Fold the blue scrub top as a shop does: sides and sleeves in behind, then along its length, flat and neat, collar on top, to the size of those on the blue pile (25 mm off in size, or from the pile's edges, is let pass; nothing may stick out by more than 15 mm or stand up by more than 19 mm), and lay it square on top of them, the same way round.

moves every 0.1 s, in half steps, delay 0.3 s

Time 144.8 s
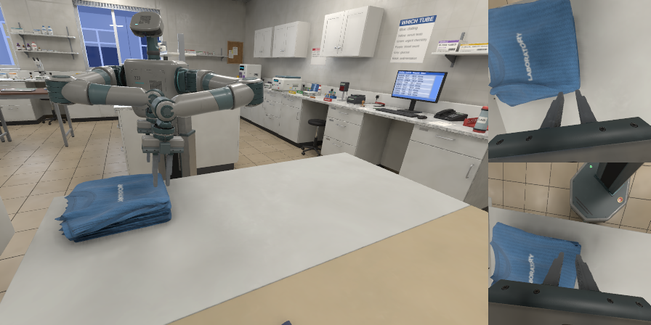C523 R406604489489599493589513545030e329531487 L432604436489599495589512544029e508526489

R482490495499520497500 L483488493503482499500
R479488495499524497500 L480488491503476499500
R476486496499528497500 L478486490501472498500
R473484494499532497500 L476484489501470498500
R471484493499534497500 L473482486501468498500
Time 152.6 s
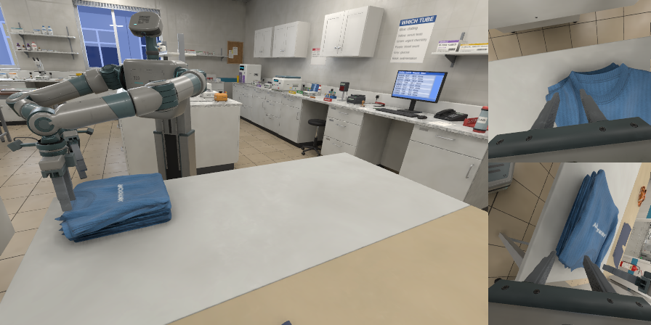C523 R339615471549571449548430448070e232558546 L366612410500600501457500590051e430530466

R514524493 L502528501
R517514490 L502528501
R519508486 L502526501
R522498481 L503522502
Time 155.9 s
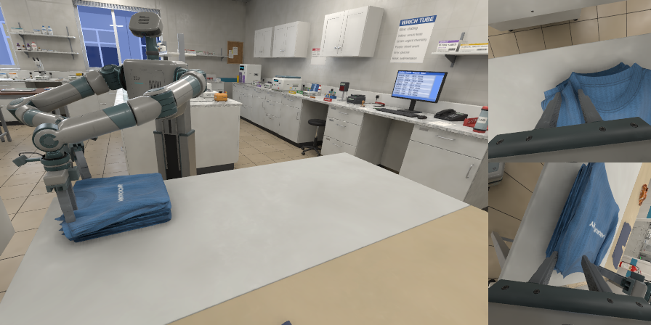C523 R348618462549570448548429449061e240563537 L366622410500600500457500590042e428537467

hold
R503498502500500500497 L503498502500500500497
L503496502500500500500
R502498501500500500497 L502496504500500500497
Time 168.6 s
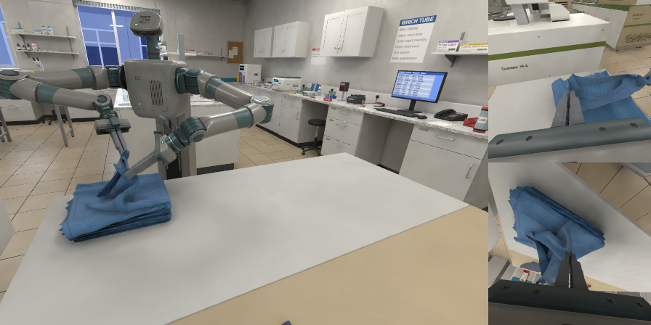C523 R382597481548571449564512576004e268530502 L408592429418553477468492594004e522547506

R520512513485480514500e537490481 L526516515493500514500e510524524
R520512513487480513500e534492482 L524514514493500514500e511526530
R518512512487482513500 L523514513494500513500
R517514511489484512500 L522514515494500513500
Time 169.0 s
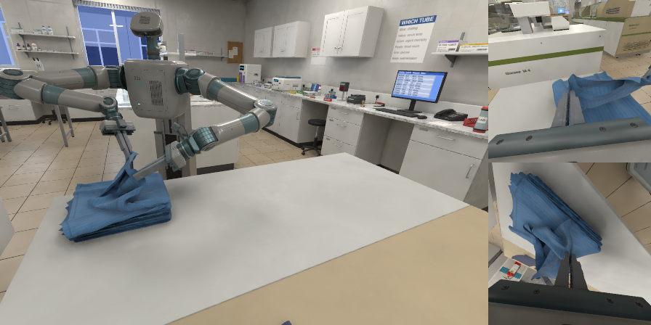C523 R386599483548571449552523582004e274529499 L413595431414544475469494595004e525551513

R515512510490486510500 L518514512495500511500
R513510509492488509500 L517512511496500509500
L510506507496500507500
hold
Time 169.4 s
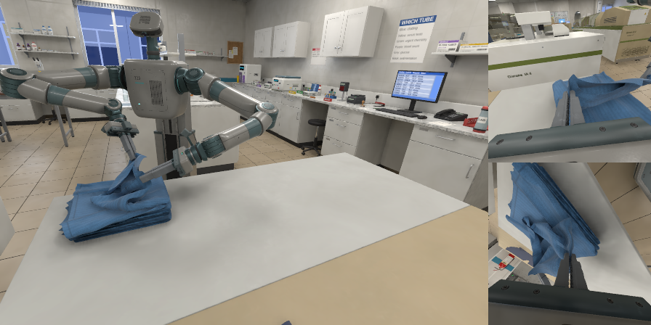C523 R389602484548571449543532585004e279528496 L417598433411537473469495595004e527555518

hold
hold
L499498502
hold
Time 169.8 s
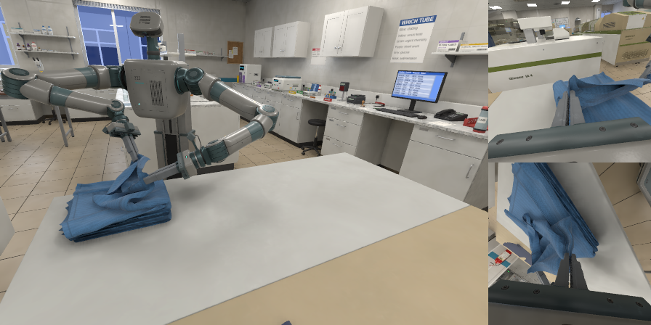C523 R390603485548571449539535585004e281528496 L419599434410534473470496595004e528557520

hold
L498498503
R496500502 L495498504
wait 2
R498498503 L496498502
hold
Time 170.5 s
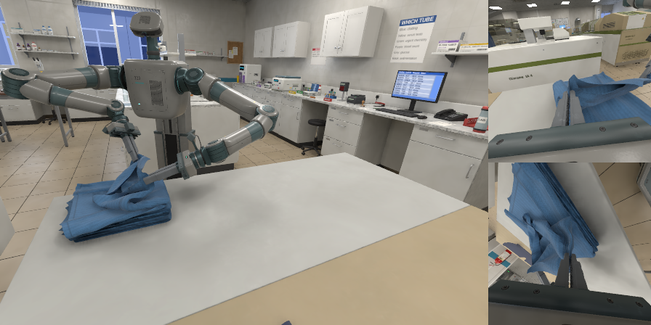C523 R390603485548571449539535585004e280528496 L418599434410534473470495595004e528557520

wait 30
B498503500
B492511500
B484521500
B477531500
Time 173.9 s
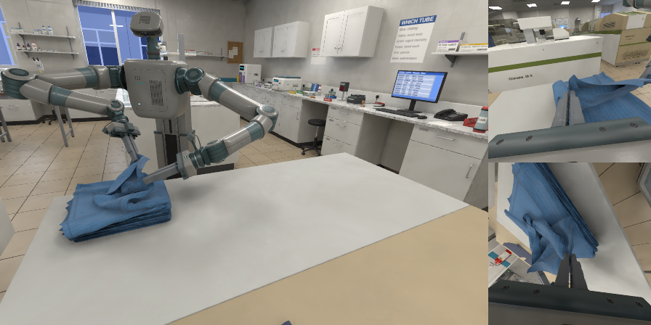C523 R390603485548571449539535585004e281528496 L418599434410534473470495595004e528558520

R507496507 B471539501
R504498505499500502500 B467546501
B463550501
B462553500
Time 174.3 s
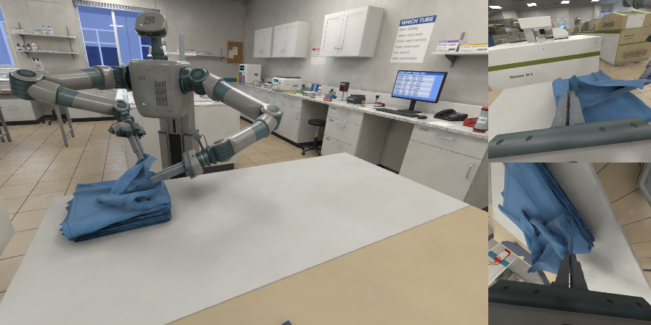C523 R400603490549571449539535585004e294528502 L428599439410534473470496595004e542557527

B461553500
B462551500
R497498501 B465548501
L496496502 B469542501
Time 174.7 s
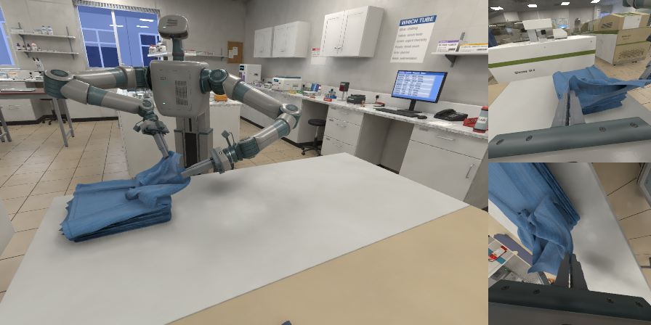C523 R425603502548571449539535585004e319528514 L453599451410533473469495595004e566558538

B474535501
B481526500
B488517500
B495507500
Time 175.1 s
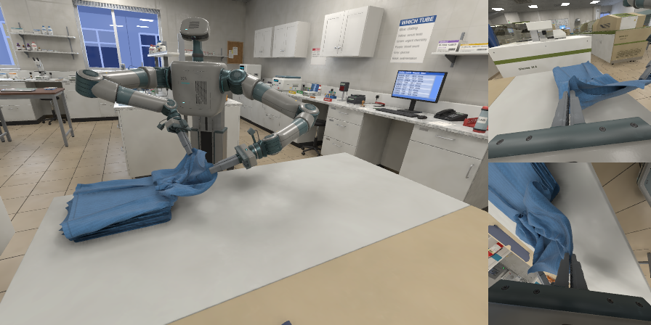C523 R445602512548571449538536585004e335528522 L474599461410533472469495595004e582558546

hold
hold
B499501500
hold
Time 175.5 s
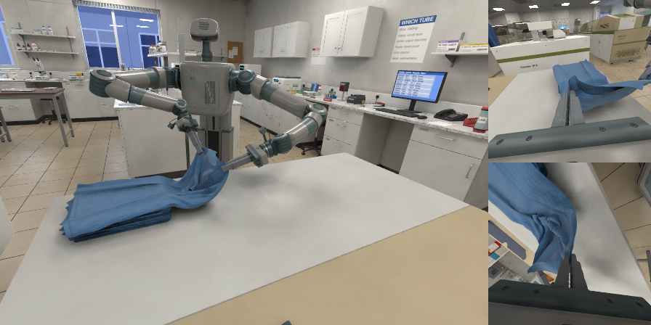C523 R454603516548571449538535585004e344528526 L482599465410533472469495595004e591558550

hold
hold
hold
hold
